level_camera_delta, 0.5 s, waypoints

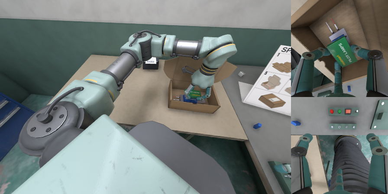R 449 334 3, 0 100 0, -61 0 -79, 142, tips 0 -82 146, 71 41 147, -71 41 147. L 249 409 334, 0 100 0, 16 0 99, 51, tips 0 40 147, 23 -20 145, -23 -20 145. Base. Head 38 52. Camera 482, 0 79 62, 100 0 0

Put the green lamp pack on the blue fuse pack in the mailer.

R500500500t500499501i499500500m500500500 L502531500500500499485t500483496i495510497m505510497 B500500500 E499500
